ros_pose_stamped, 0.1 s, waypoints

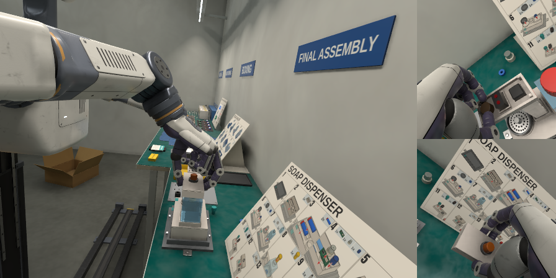R 462 -211 247, 0 0 -100, 100 1 0, 36, tips 15 21 124, 24 72 125, 6 72 125, -10 43 56, -22 41 51. L 474 51 189, 1 0 -100, -100 -1 -1, 8, tips 17 -31 106, 18 -63 108, 7 -44 74, -10 -40 66, -21 -39 60. Base. Camera 441 -680 447, 9 97 -22, 99 -6 12
right_pose: {position: {x: 0.4624, y: -0.2107, z: 0.2474}, orientation: {x: 0.704, y: 0.710, z: 0.001, w: 0.000}}
right_gripper: {position: 0.0360}
right_thumb: {thumb_x: 0.0150, thumb_y: 0.0214, thumb_z: 0.1242}
right_index: {index_x: 0.0240, index_y: 0.0723, index_z: 0.1253}
right_middle: {middle_x: 0.0061, middle_y: 0.0724, middle_z: 0.1253}
right_ring: {ring_x: -0.0104, ring_y: 0.0429, ring_z: 0.0559}
right_little: {little_x: -0.0217, little_y: 0.0414, little_z: 0.0512}
left_pose: {position: {x: 0.4743, y: 0.0508, z: 0.1890}, orientation: {x: -0.710, y: 0.704, z: -0.002, w: 0.002}}
left_gripper: {position: 0.0076}
left_thumb: {thumb_x: 0.0175, thumb_y: -0.0309, thumb_z: 0.1063}
left_index: {index_x: 0.0177, index_y: -0.0634, index_z: 0.1077}
left_middle: {middle_x: 0.0065, middle_y: -0.0437, middle_z: 0.0743}
left_ring: {ring_x: -0.0099, ring_y: -0.0402, ring_z: 0.0663}
left_little: {little_x: -0.0215, little_y: -0.0392, little_z: 0.0599}
base: {forward: 0.0000, left: 0.0000, turn_left: 0.000}

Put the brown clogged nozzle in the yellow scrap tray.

right_pose: {position: {x: 0.4626, y: -0.2107, z: 0.2476}, orientation: {x: 0.707, y: 0.707, z: 0.000, w: 0.000}}
right_gripper: {position: 0.0215}
right_thumb: {thumb_x: 0.0170, thumb_y: 0.0514, thumb_z: 0.1151}
right_index: {index_x: 0.0223, index_y: 0.0565, index_z: 0.1213}
right_middle: {middle_x: 0.0058, middle_y: 0.0565, middle_z: 0.1202}
right_ring: {ring_x: -0.0098, ring_y: 0.0433, ring_z: 0.0556}
right_little: {little_x: -0.0213, little_y: 0.0415, little_z: 0.0512}
left_pose: {position: {x: 0.4740, y: 0.0509, z: 0.1873}, orientation: {x: -0.710, y: 0.705, z: 0.000, w: 0.001}}
left_gripper: {position: 0.0089}
left_thumb: {thumb_x: 0.0175, thumb_y: -0.0269, thumb_z: 0.1063}
left_index: {index_x: 0.0184, index_y: -0.0558, index_z: 0.1077}
left_middle: {middle_x: 0.0065, middle_y: -0.0437, middle_z: 0.0744}
left_ring: {ring_x: -0.0092, ring_y: -0.0402, ring_z: 0.0662}
left_little: {little_x: -0.0203, little_y: -0.0392, little_z: 0.0595}
base: {forward: 0.0000, left: -0.0003, turn_left: 0.000}
